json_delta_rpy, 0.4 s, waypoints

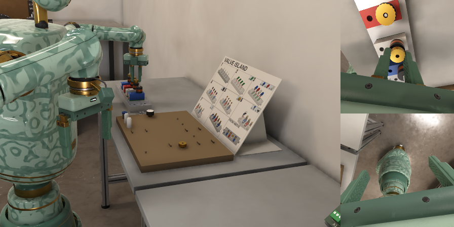R 311 -340 182, 0 0 -100, -50 -86 0, 110. L 279 595 91, 0 0 -100, 99 -11 0, 24. Base. Camera 531 -1057 520, -5 94 -34, 100 6 3

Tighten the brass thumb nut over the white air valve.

{"right": {"position": {"x": 0.0, "y": 0.8, "z": -0.4}, "rotation": {"roll": -0.2, "pitch": 0.1, "yaw": 0.8}}, "left": {"rotation": {"roll": 0.4, "pitch": -0.3, "yaw": -24.0}, "grip": 0.00}, "base": {"forward": 0.3, "left": 0.5, "turn_left": 0.0}}
